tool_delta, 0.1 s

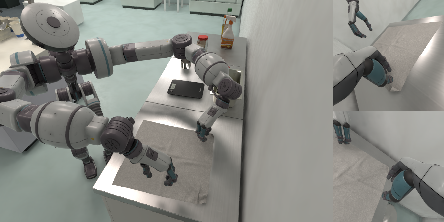R -31 694 432, 0 100 1, 97 0 -24, 49, tips 22 23 154, 30 92 155, 6 92 155. L 185 766 706, 0 100 0, 70 0 71, 14, tips 22 -41 154, 29 -75 154, 6 -75 155. Camera 805, 0 66 75, 100 0 0

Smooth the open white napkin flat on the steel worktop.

R500500501500500500501t500500499i500500500m500500500 L501501513500500500499t500500500i500500500
